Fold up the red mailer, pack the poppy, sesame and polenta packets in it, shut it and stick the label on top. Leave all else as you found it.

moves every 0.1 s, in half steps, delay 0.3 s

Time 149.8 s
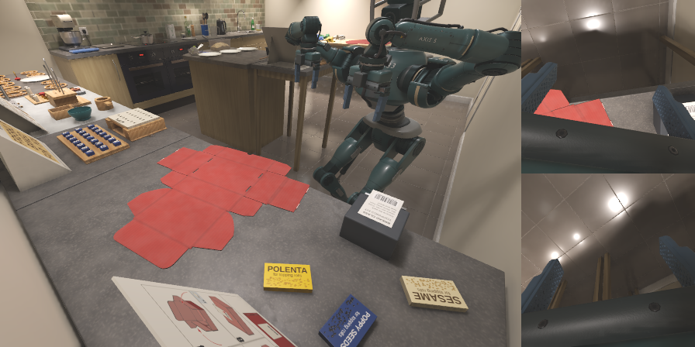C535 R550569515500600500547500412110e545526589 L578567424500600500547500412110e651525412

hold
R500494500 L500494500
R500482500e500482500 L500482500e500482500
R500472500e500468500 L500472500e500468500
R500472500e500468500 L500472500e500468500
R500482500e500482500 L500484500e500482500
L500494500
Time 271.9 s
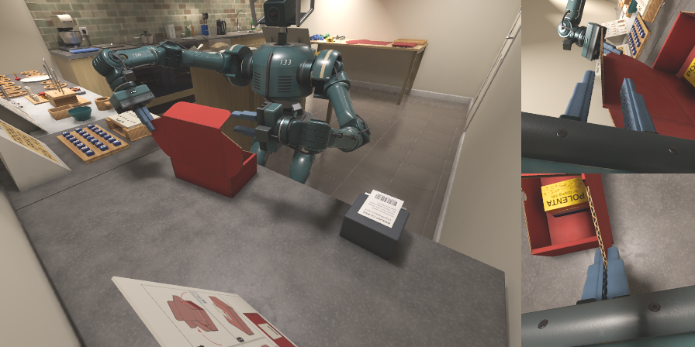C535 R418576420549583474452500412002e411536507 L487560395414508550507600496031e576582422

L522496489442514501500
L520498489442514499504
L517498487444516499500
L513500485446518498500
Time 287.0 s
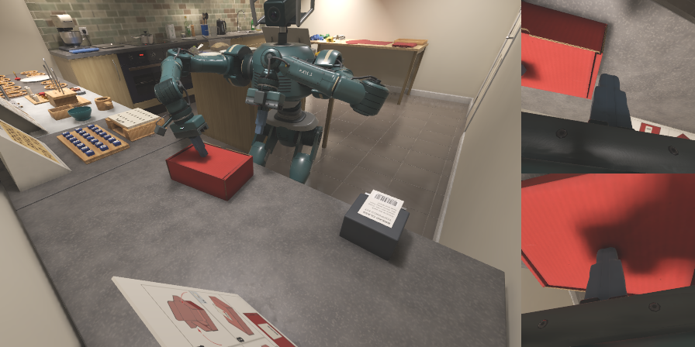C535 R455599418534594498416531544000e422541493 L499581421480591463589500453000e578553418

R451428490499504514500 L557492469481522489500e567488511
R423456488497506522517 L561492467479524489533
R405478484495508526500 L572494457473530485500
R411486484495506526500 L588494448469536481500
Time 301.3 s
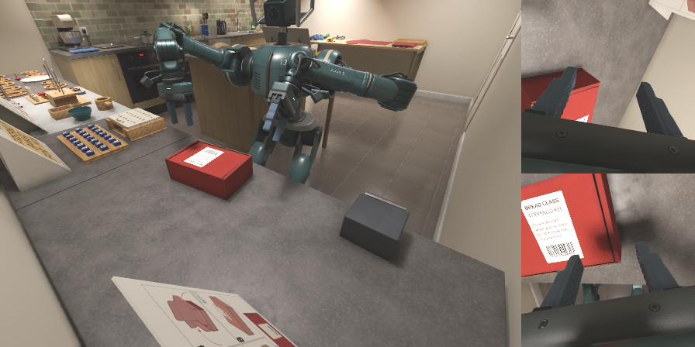C535 R430576438504599484414512549065e408522522 L509571396465571439466429438070e600552423

R480492509
R500500498500500500500
hold
hold
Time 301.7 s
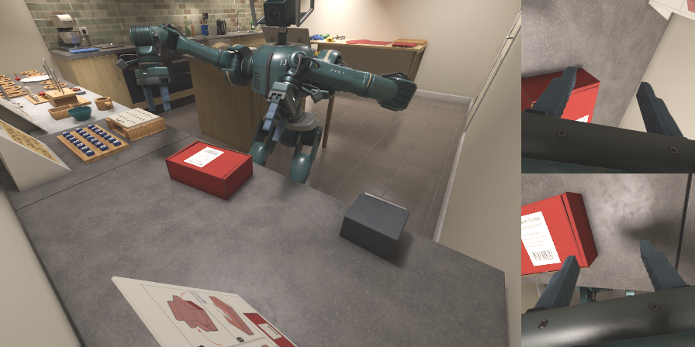C535 R415569445506597476414517548069e403523532 L508571396465571439466429438070e600552423

hold
hold
hold
hold
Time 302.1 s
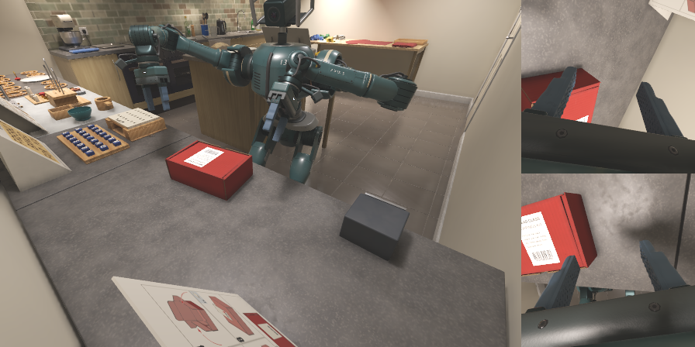C535 R415569444506597476414517548069e403523532 L509571396465571439466429438070e600552423

hold
hold
hold
hold
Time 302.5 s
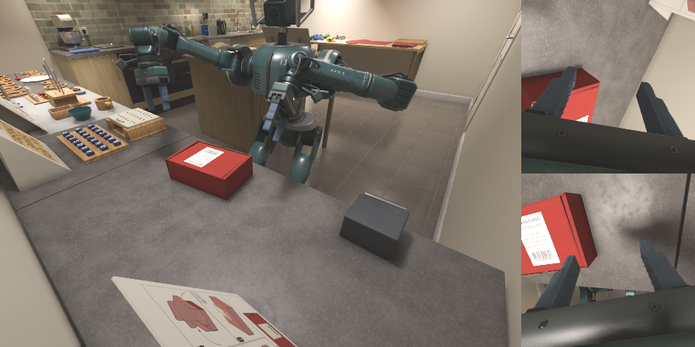C535 R415569444506597476414517548069e403523532 L509571396465571439466429438070e600552423

hold
hold
hold
hold
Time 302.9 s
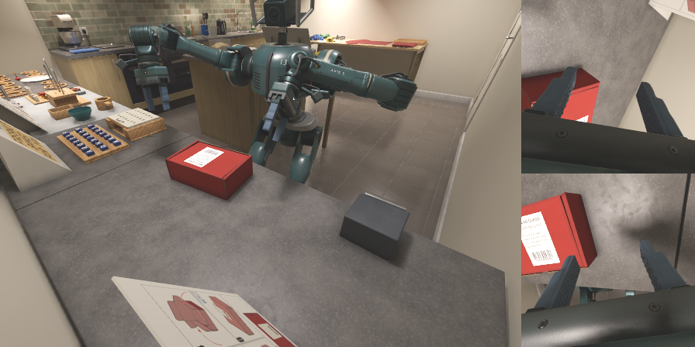C535 R415569444506597476414517548069e403523532 L509571396465571439466429438070e600552423

done
